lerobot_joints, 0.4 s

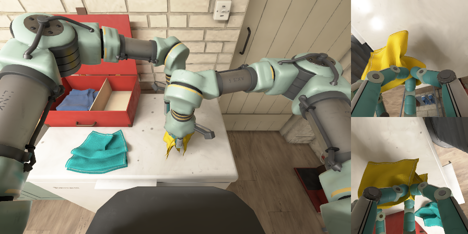R joints 92 18 -91 121 -130 105 131, 398 -8 162, 13 6 -99, -49 87 -1, 1, tips 0 -10 143, 7 3 142, -8 4 142. L joints 105 8 -113 82 -85 86 39, 491 -11 163, -17 -7 -98, 98 -1 -17, 2, tips 0 11 144, 7 -5 143, -7 -2 141. Torso joints 418. Base. Head 0 48. Camera 106 0 601, 66 0 -75, 0 -100 0
{"right_j1.pos": 92.0, "right_j2.pos": 17.8, "right_j3.pos": -91.2, "right_j4.pos": 121.5, "right_j5.pos": -130.4, "right_j6.pos": 105.2, "right_j7.pos": 131.1, "right_grip.pos": 1, "right_thumb_x.pos": 0.0, "right_thumb_y.pos": -9.5, "right_thumb_z.pos": 142.6, "right_index_x.pos": 7.3, "right_index_y.pos": 3.0, "right_index_z.pos": 142.4, "right_middle_x.pos": -7.6, "right_middle_y.pos": 3.9, "right_middle_z.pos": 142.1, "left_j1.pos": 104.9, "left_j2.pos": 8.3, "left_j3.pos": -113.3, "left_j4.pos": 81.7, "left_j5.pos": -85.3, "left_j6.pos": 85.9, "left_j7.pos": 38.8, "left_grip.pos": 2, "left_thumb_x.pos": 0.0, "left_thumb_y.pos": 10.6, "left_thumb_z.pos": 143.7, "left_index_x.pos": 7.4, "left_index_y.pos": -5.2, "left_index_z.pos": 142.8, "left_middle_x.pos": -7.3, "left_middle_y.pos": -2.3, "left_middle_z.pos": 141.0, "t1.pos": 417.6, "forward.pos": 0.0, "left.pos": 0.0, "turn_left.pos": 0.0, "pan.pos": 0.0, "tilt.pos": 48.0}

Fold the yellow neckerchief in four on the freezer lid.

{"right_j1.pos": 96.0, "right_j2.pos": 15.7, "right_j3.pos": -95.6, "right_j4.pos": 120.2, "right_j5.pos": -129.3, "right_j6.pos": 110.2, "right_j7.pos": 129.0, "right_grip.pos": 9, "right_thumb_x.pos": 0.0, "right_thumb_y.pos": 7.2, "right_thumb_z.pos": 132.3, "right_index_x.pos": -15.5, "right_index_y.pos": -8.6, "right_index_z.pos": 124.1, "right_middle_x.pos": 15.4, "right_middle_y.pos": -8.8, "right_middle_z.pos": 124.7, "left_j1.pos": 103.2, "left_j2.pos": 8.0, "left_j3.pos": -110.8, "left_j4.pos": 80.8, "left_j5.pos": -84.5, "left_j6.pos": 83.4, "left_j7.pos": 39.8, "left_grip.pos": 9, "left_thumb_x.pos": 0.0, "left_thumb_y.pos": -8.1, "left_thumb_z.pos": 132.3, "left_index_x.pos": -15.3, "left_index_y.pos": 8.8, "left_index_z.pos": 124.5, "left_middle_x.pos": 14.6, "left_middle_y.pos": 8.5, "left_middle_z.pos": 124.2, "t1.pos": 417.6, "forward.pos": 0.0, "left.pos": 0.1, "turn_left.pos": 0.0, "pan.pos": 0.0, "tilt.pos": 48.0}
